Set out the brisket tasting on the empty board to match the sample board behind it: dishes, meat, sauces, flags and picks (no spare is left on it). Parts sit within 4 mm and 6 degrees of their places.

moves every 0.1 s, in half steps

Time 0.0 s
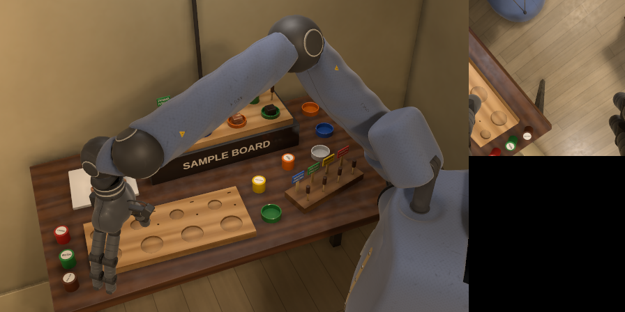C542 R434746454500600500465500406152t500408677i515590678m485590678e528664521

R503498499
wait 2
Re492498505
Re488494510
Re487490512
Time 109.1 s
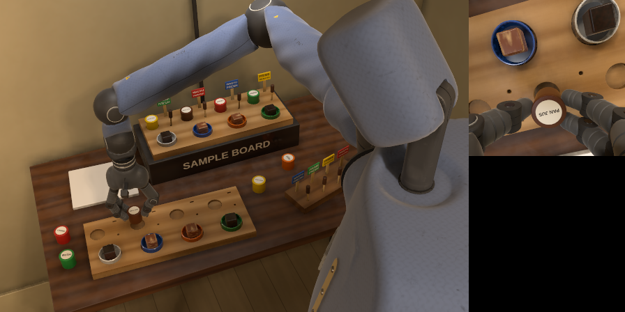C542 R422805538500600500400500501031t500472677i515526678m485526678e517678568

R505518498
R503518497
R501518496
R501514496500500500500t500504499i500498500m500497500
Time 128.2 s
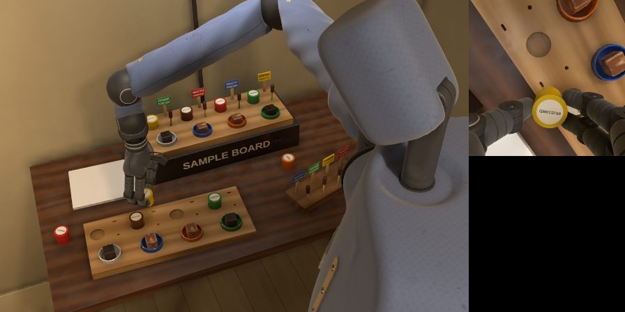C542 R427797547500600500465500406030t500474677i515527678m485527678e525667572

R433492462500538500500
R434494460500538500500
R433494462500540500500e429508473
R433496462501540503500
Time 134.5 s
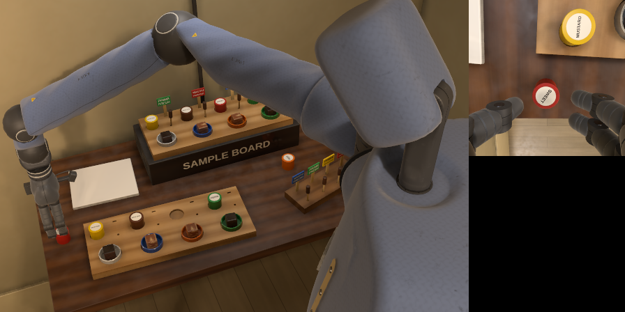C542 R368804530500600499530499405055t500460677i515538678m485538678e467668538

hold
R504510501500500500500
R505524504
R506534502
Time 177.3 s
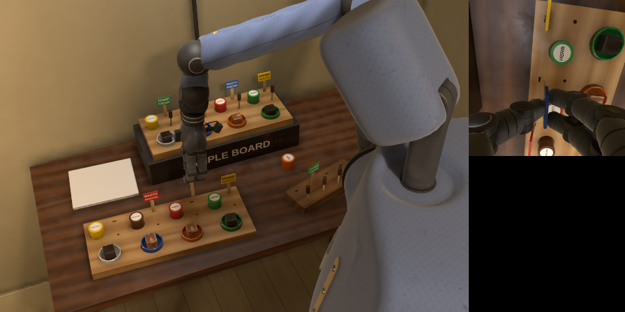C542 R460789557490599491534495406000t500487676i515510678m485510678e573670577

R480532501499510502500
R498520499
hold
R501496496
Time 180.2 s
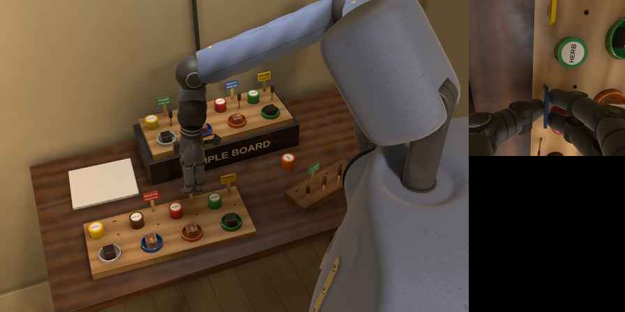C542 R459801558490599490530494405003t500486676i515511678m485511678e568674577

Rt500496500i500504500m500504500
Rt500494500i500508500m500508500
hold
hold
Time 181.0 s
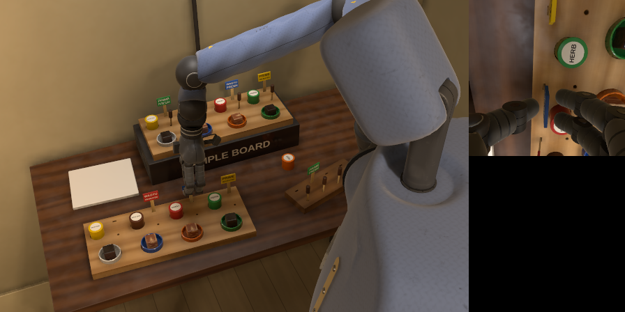C542 R459800558490599490530494405018t500479676i515520678m485520678e568674577

hold
R501478498
R503458499t500499500i500501500m500501500
R513450499502496501500
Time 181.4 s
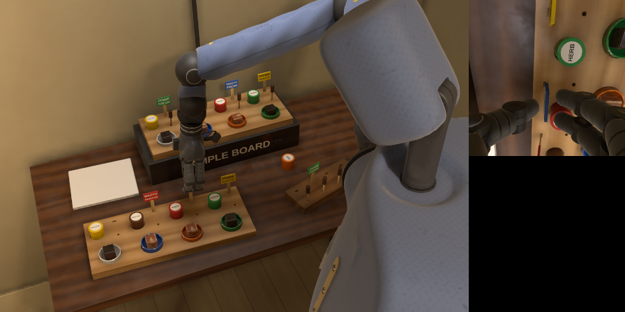C542 R459796558490599490530494405018t500479676i515520678m485520678e569673577

R527454502502492501500
R551462506502492501500
R576472509502492501500t500500501
R594482512500492500500
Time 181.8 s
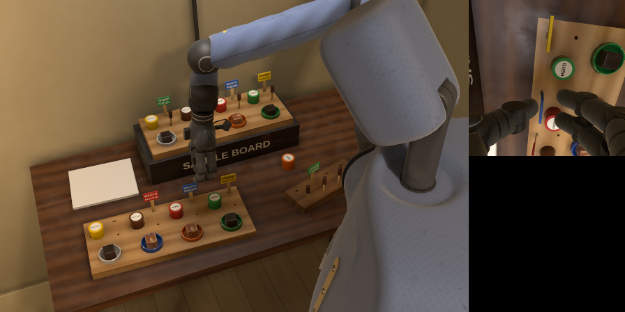C542 R470789560489599492536496407020t500478676i515520678m485521678e581669576

R601488515500492500500
R603492515502492501500
R603494515502492501500
R605496516500492500500e593478473
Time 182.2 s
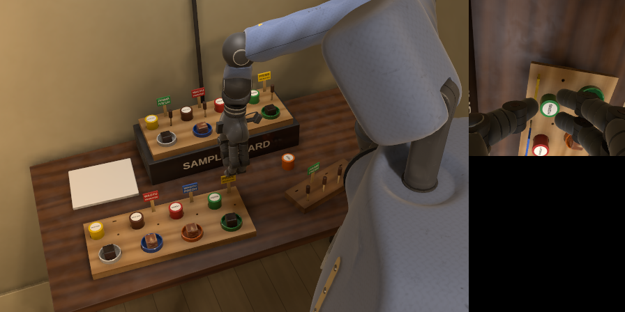C542 R492787564489599492541497409020t500478677i515520678m485521678e602664572

R603498515500492500500e592480470
R603498515502492501500e590480465
R603496515502490501500e589474463
R604498513500492500500e583474461
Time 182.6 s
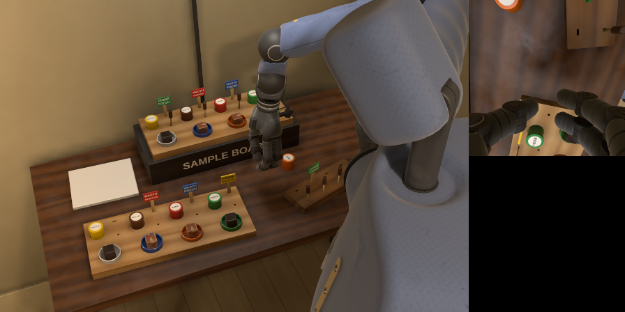C542 R514787569489599492547498412020t500478677i515520678m485521678e622659565

R604498513500492500500e580478457
R605500516502492501500
R601500516501492503500
R591502513501492503500e559478458
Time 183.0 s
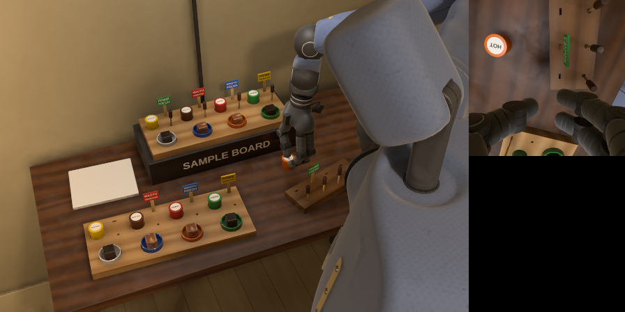C542 R536788573489599492552499415020t500478677i515520678m485521678e640653555

R581504511502492501500e548484464
R559506507502492501500e531490475
R541508505500492500500
R521506501
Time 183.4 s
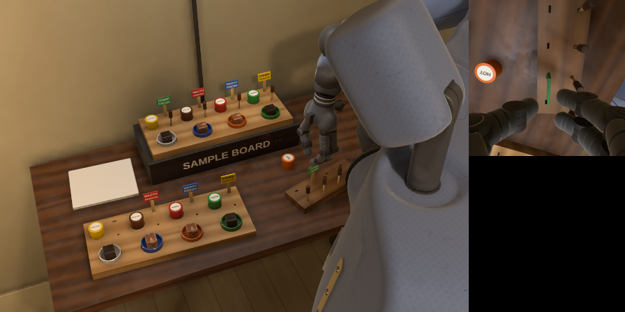C542 R550790575488599492558500418020t500478677i515520678m485521678e649650549

hold
hold
hold
R499510497502498501500
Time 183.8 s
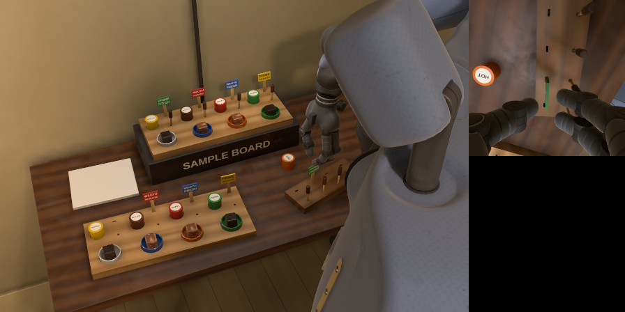C542 R551790575489599492558500419020t500478677i515520678m485521678e649650549

R497524497502496501500
R497532497
R498534499
R501530498
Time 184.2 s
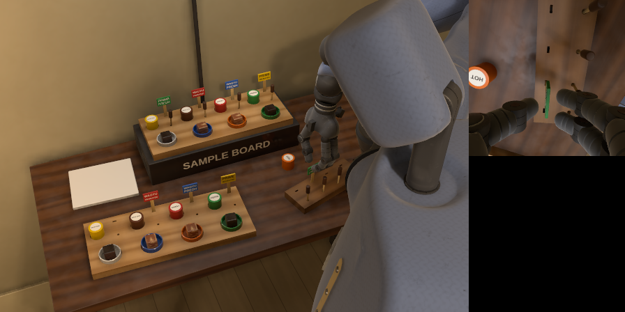C542 R550797575489599492560500420020t500478677i515520678m485521678e646651551

R499522497
R499510497
hold
R501496498
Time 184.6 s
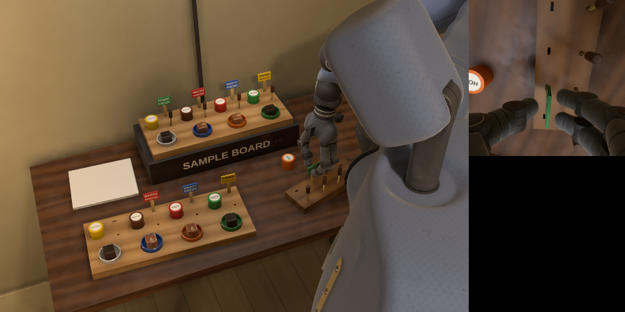C542 R550800575488599492559500420020t500478677i515520678m485521678e644651552

Rt500506500i500495500m500495500
hold
Rt500506500
Rt500506500i500495500m500495500
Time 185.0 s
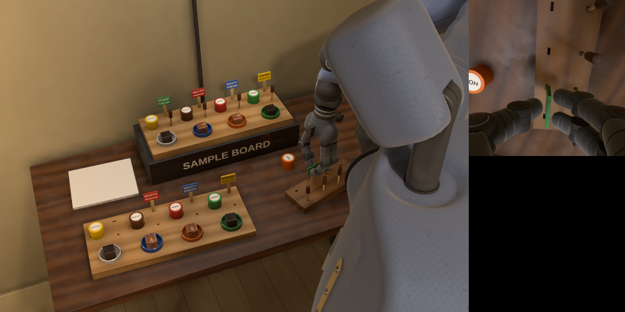C542 R550800575488599492559501420010t500484677i515516678m485516678e644651552

Rt500506500i500495500m500495500
Rt500506500i500495500m500495500
Ri500495500m500495500
Rt500502498i500499499m500499499
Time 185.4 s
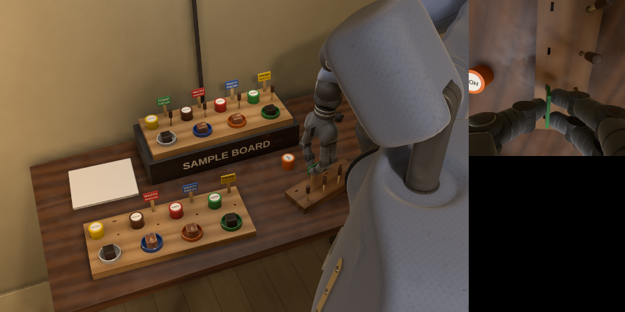C542 R550800575488599492559501420001t500489678i515512679m485513679e644651552

Rt500505497i500497498m500497498
Rt500508495i500495497m500495497
hold
Rt500508497
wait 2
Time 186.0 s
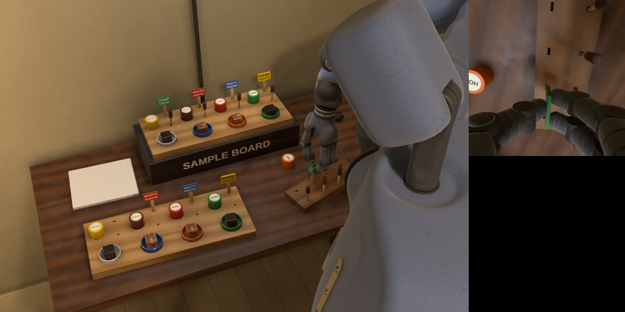C542 R550800575488599492559501420000t500490676i515512678m485512677e644651552

R501476496e506502496
R500454496e512500490
R489440494500502500500e512498490
R478440490499504497500e505500498
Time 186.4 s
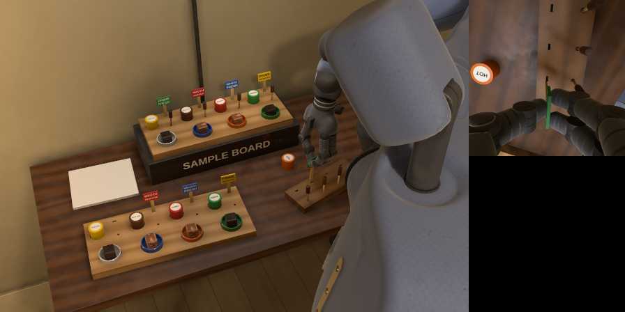C542 R549791575488599492559501419000t500490676i515512678m485512678e647650550

R451446482499506497500
R423458473498506499500
R403474468498506499500
R396482465e433528548
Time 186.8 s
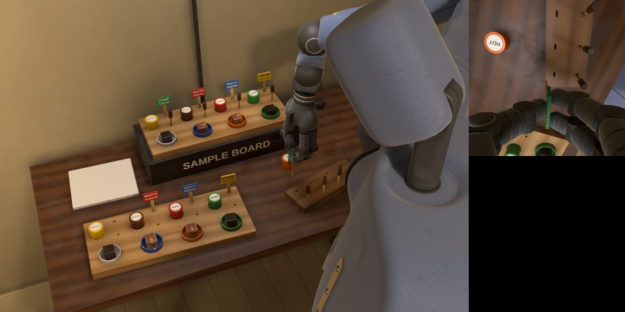C542 R532783569489599492555499417000t500490676i515512678m485512678e641652555

R394490464500504500500e424532548
R396492465500506500500e416530548
R398494464498506499500
R397496461498506499500
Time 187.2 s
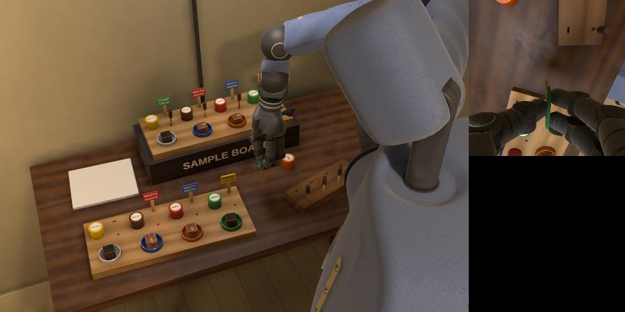C542 R509782561489599491552498414000t500490676i515512678m485512678e623659565

R399498462500506500500
R398498464500506500500
R396496463
R398496464500504500500
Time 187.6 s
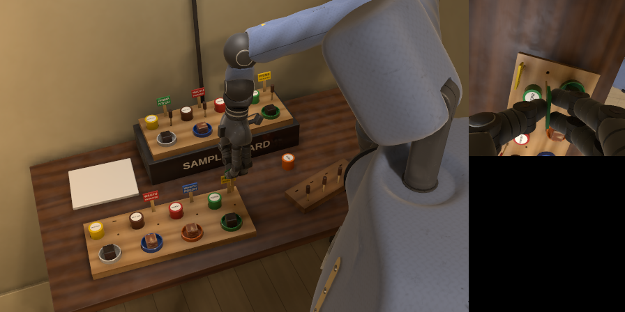C542 R487783554489599492549498413000t500490676i515512678m485512678e601664573

R396496463500506500500
R397496466499506502500
R397498468499506502500
R394496469500506500500e389516512
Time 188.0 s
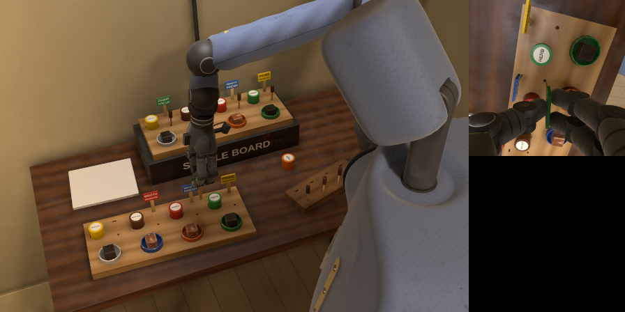C542 R465783547489599491544497410000t500490676i515512678m485512678e579670577

R393496473500506500500
R394496475500506500500
R397498478500506500500
R396496482500506500500
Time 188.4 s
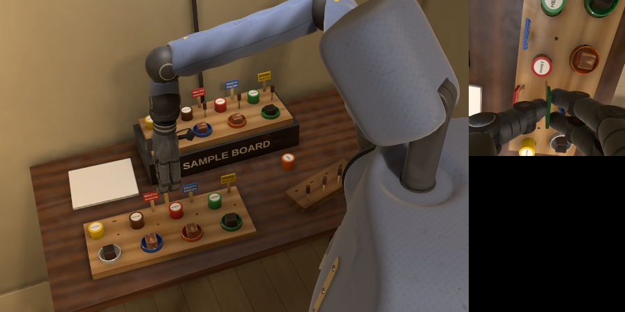C542 R441783542489599491540496409000t500490676i515512678m485512678e555673577

R394496486499506502500
R393498490499506502500e397510485
R391502493500506500500e396508480
R395508495502506501500e398510477
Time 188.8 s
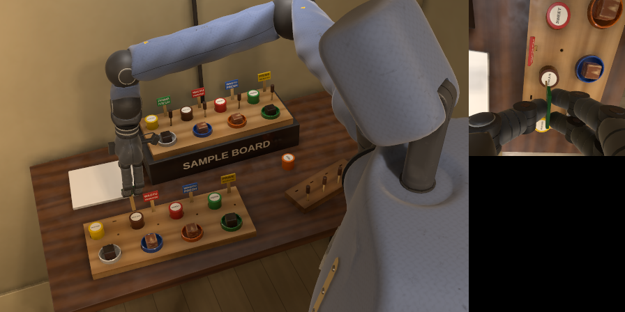C542 R418784540490599490536495407000t500490676i515512678m485512678e532675573

R410520496501506503500e413520476
R426530498501504503500
R456536498499504502500
R479534499499506502500
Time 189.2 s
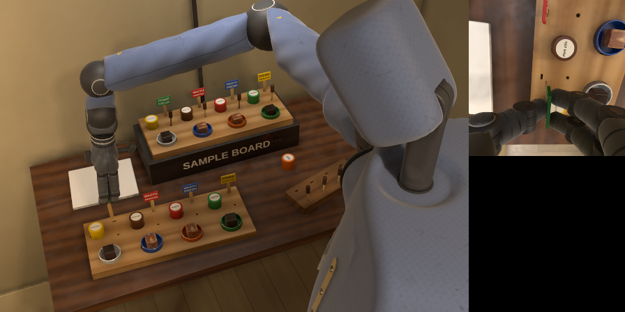C542 R404791540489599490533494406000t500490676i515512678m485512678e517679568

R496520499
hold
R503496497502500501500
R501496496
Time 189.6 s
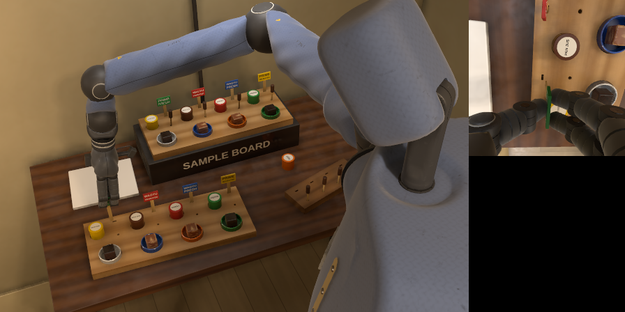C542 R403793539489599491532495405000t500490676i515512678m485512678e516681568

hold
R504498501502502501500
R507500505503504499500
R509502505
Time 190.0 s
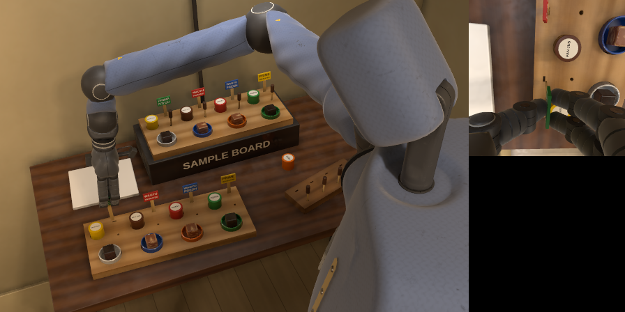C542 R404794540489599492530495405000t500490676i515512678m485512678e516681568

R505504504
R505506504
R503506499
R503508497
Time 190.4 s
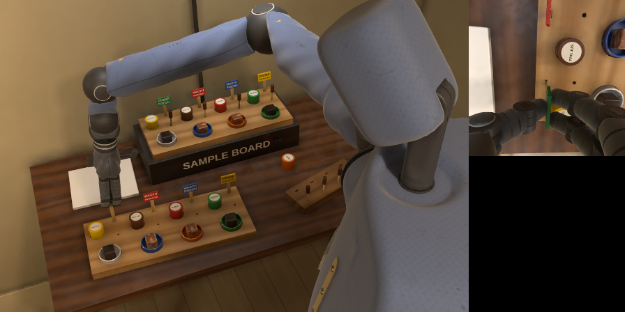C542 R404796541489599492530495405000t500490676i515512678m485512678e517681568

R501508496
R501508498
R501508498
R503508497
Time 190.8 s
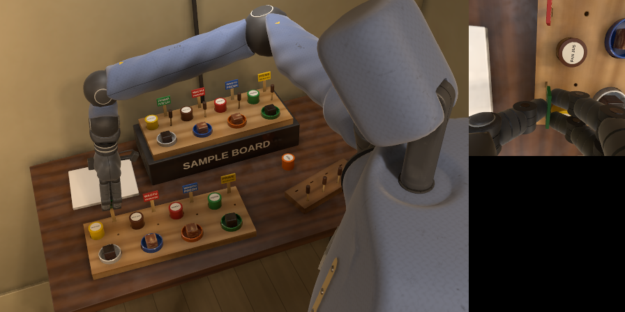C542 R404798541489599492530495405000t500490676i515512678m485512678e516682567

R503508497
R501508498
R501506498
hold
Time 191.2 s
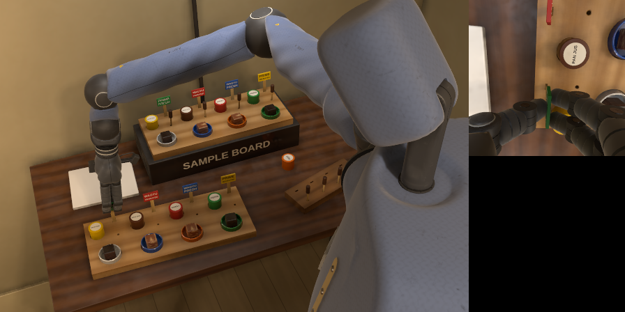C542 R404801541489599492530495405000t500490676i515512678m485512678e516684567

hold
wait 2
Rt500504499i500496499m500496499
Rt500501500i500499500m500499500
Rt500499500i500501500m500501500
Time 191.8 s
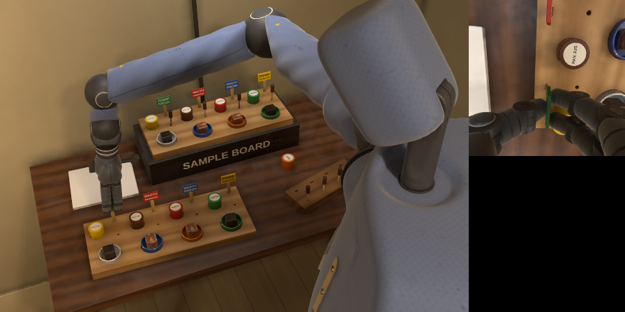C542 R404801541489599492530495405001t500489677i515512678m485513678e516684567

Rt500498500i500502500m500502500
Rt500497499i500504499m500504499
Rt500493500i500506500m500506500
Rt500491500i500506500m500506500
hold
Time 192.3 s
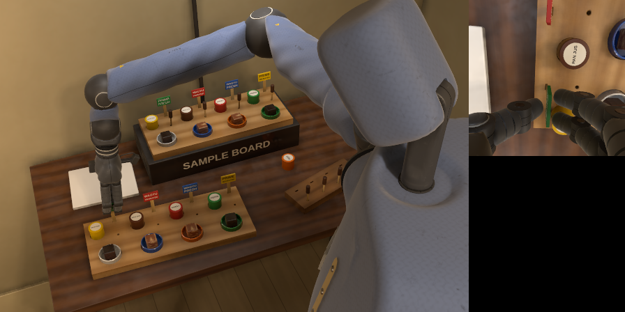C542 R404801541489599492530495405013t500482677i515518678m485518678e516684567

hold
hold
hold
hold
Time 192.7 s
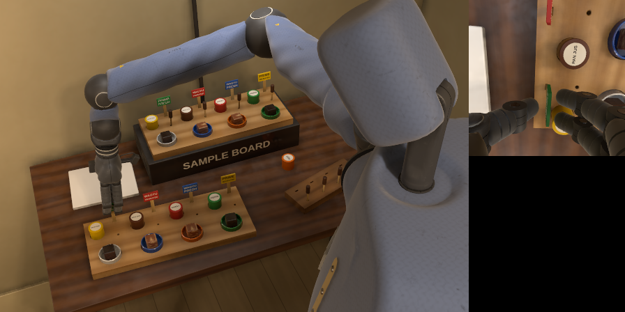C542 R404801541489599492530495405019t500479677i515520678m485520678e516684567

hold
hold
hold
hold
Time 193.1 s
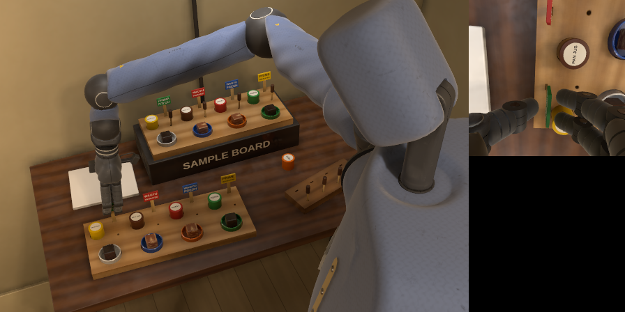C542 R404801541489599492530495405019t500479677i515520678m485520678e516684567

R501482496
R501468496
R501462498
R501468498
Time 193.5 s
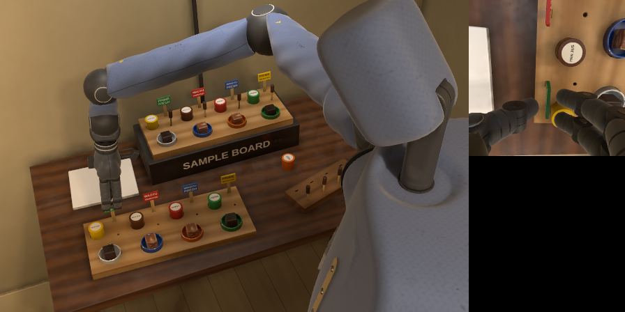C542 R404796542489599492530496405019t500479677i515520678m485520678e517682568

R501480496
hold
R501496496
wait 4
R503496497
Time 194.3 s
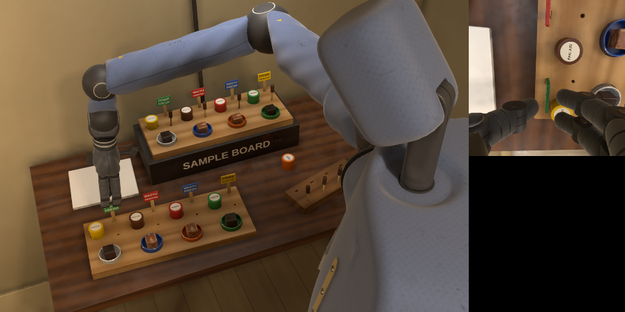C542 R404794541489599492530495405019t500479677i515520678m485520678e517681568

hold
hold
hold
Rt500496502i500503502m500503502
Rt500480506i500520506m500520506
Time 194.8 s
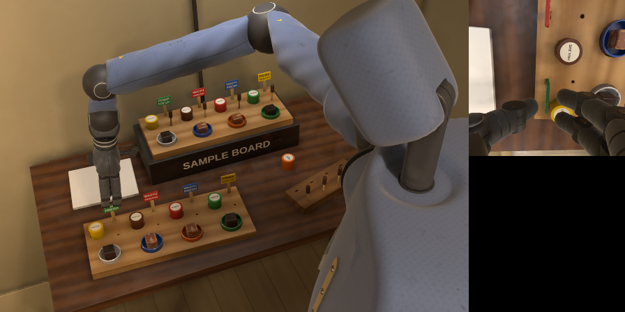C542 R405794541489599492530495405023t500476678i515522679m485522679e517681568

Rt500454506i500545506m500545506
Rt500444500i500553501m500553501
Rt500450494i500550494m500550494
Rt500472493i500531493m500531493
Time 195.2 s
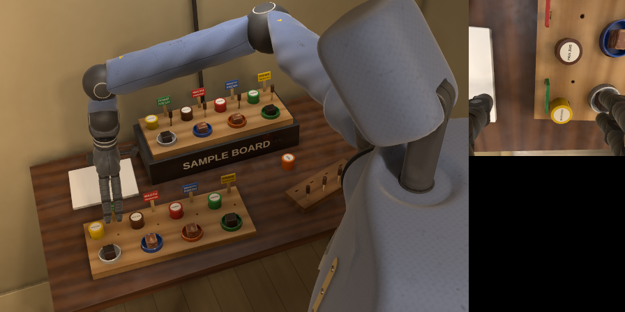C542 R405794541489599492530495405142t500416679i515581681m485581681e517681568

Rt500487496
Rt500495498
hold
R505492498500502500500t500508500i500492500m500492500
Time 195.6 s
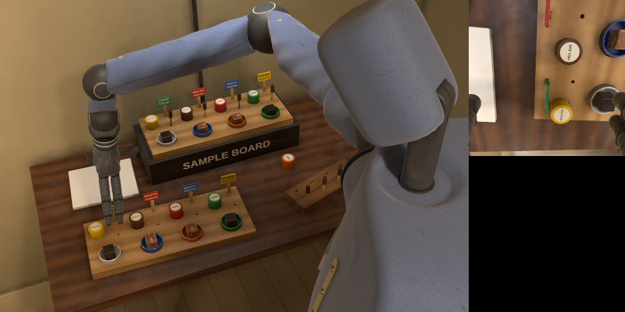C542 R405793541489599492530495405152t500408677i515590678m485590678e517681568

R511482498t500512500i500488500m500488500
R523478500500504500500t500511500i500489500m500489500e521490508
R536478501498506499500t500509499i500489499m500489499e528488511
R549480501496506499500t500507500i500489500m500489500
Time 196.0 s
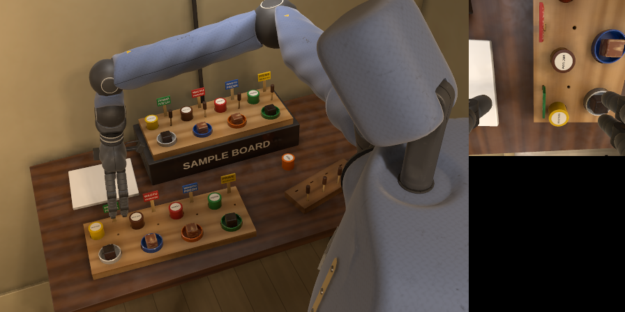C542 R410790542489599491527495404128t500423677i515573678m485574678e522679570

R559484503496506499500t500506500i500489500m500489500
R566488506496506499500t500506500i500488500m500488500
R571490505496508499500t500507500i500488500m500488500
R573492504496508499500t500508500i500488500m500488500
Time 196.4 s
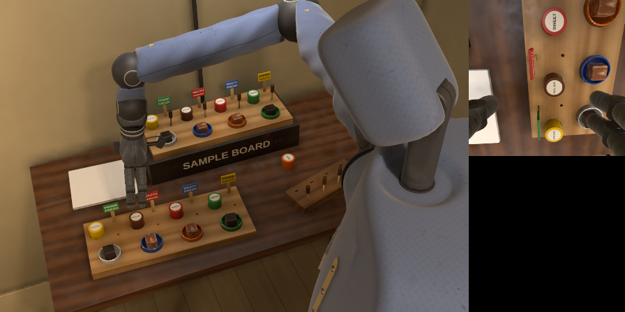C542 R425788544489599490521492403106t500431677i515559678m485559678e535677574

R571494503498506499500t500508500i500488500m500488500
R573494504498506499500t500509500i500488499m500488499
R573494506496506499500t500509499i500488493m500488493
R573496506496506499500t500510500i500488488m500488488e564486507
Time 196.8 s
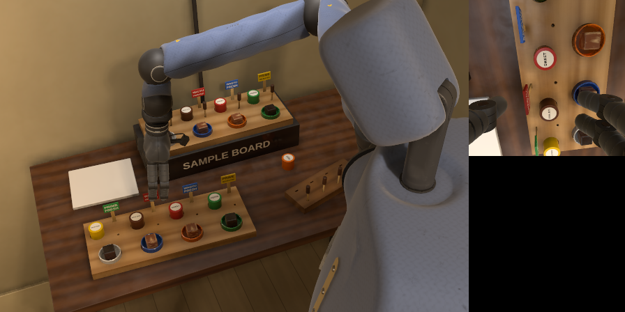C542 R440787546489599488517490402079t500442677i515543674m485544674e550676576

R573498506496506499500t500510500i500487484m500487484
R571496503496506499500t500510498i500489488m500489488
R573496504496506499500t500511491i500490494m500490494
R573496504496506499500t500512486i500491498m500491498
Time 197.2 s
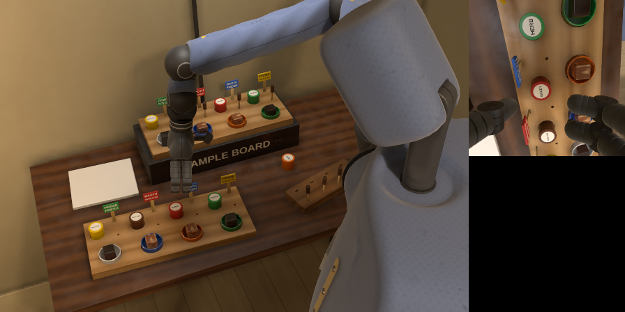C542 R456787547489599487512488401051t500456671i515529660m485530660e566673577

R573498504496508499500t500512485i500495500m500495500
R573498504496508499500t500511490i500495500m500495500
R571498505496506499500t500508495i500496500m500496500
R571498503496506499500t500506499m500496500
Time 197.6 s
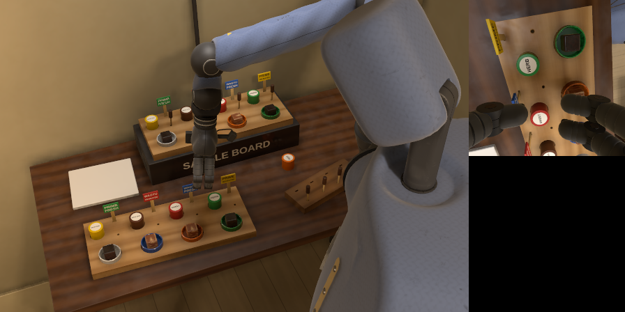C542 R471787549489598485507486401032t500469658i515523660m485523660e581670576

R573498504496506499500t500505500
R573496504496506500500t500506500i500499500
R573496506497506501500t500503499m500499499
R573498504498506499500t500504499i500498499m500498499
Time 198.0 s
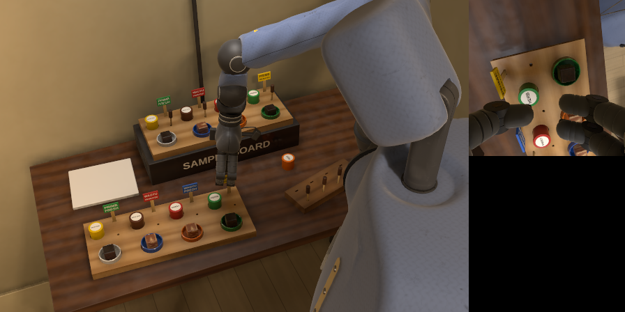C542 R487787551488598484502484401024t500474658i515522660m485521660e597666574

R573498504496506499500t500499500i500499500m500499500
R573498504496506500500t500501500i500498500m500499500
R573498506496508500500t500502501i500501501m500501501
R571496505496508499500i500501500e566482478
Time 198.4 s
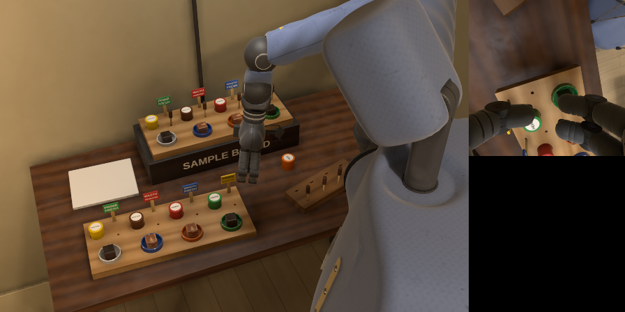C542 R502787553487597481497481402022t500476659i515521660m485521660e611660570

R573498504496506499500e563486474
R573498504497506501500
R573500506497506501500
R573500504498506499500
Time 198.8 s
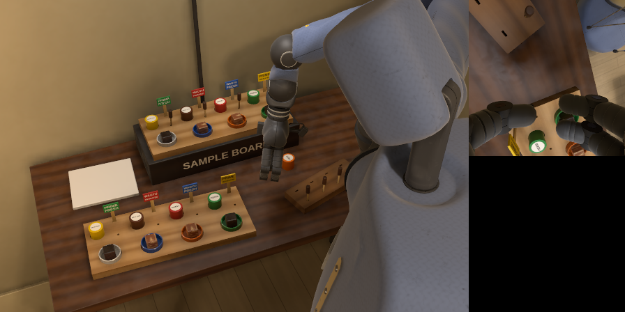C542 R518788554486597480492479403022t500477659i515522660m485521660e625656564

R573502504496506499500
R571506503496508499500
R571508505497508501500e551482468
R569510504497506501500e548486469
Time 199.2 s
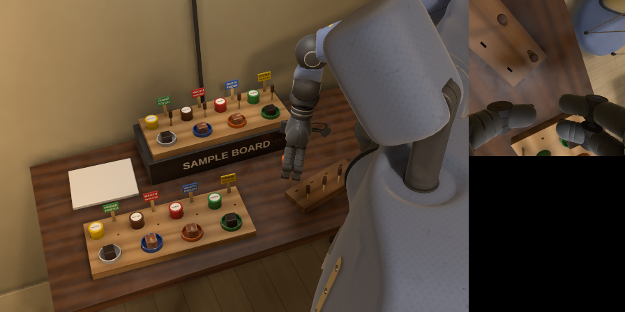C542 R533789556485597479487477404022t500477659i515522660m485521660e637651557

R565514503496506500500e535488475
R554520503496506499500e523492483
R540522502498508499500
R527522502498506499500
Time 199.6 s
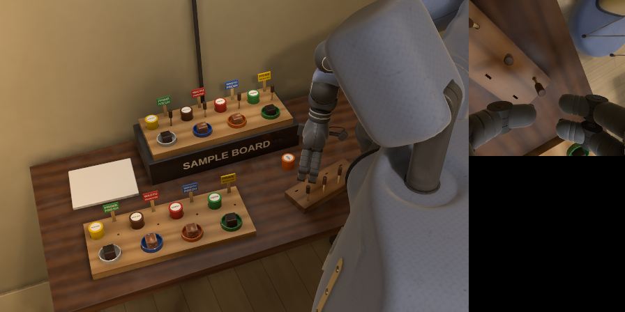C542 R544794557484596477482474405022t500477659i515522660m485521660e643649552

R515520501497504501500
R507516498
hold
hold
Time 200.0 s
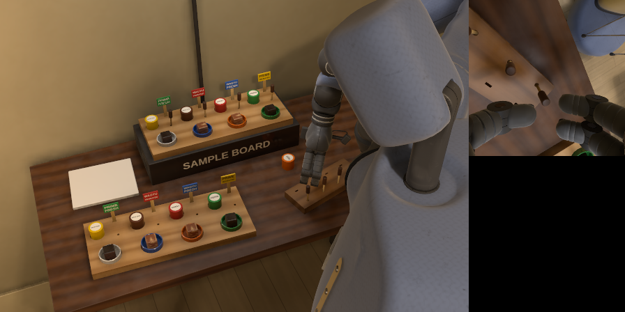C542 R545797558484596476481473406022t500477659i515522660m485521660e643649552

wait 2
R499498497
hold
R497498497
hold
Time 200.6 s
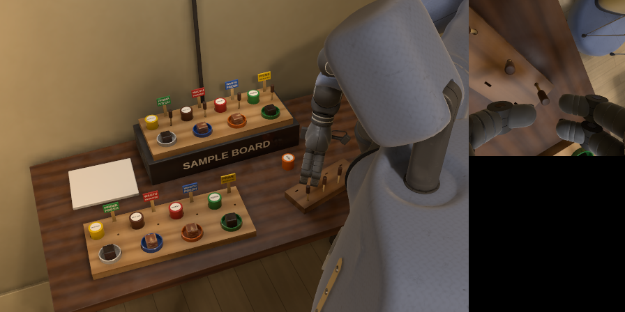C542 R545797557484596476481473406022t500477659i515522660m485521660e643649553

hold
hold
R499512497
R499528497
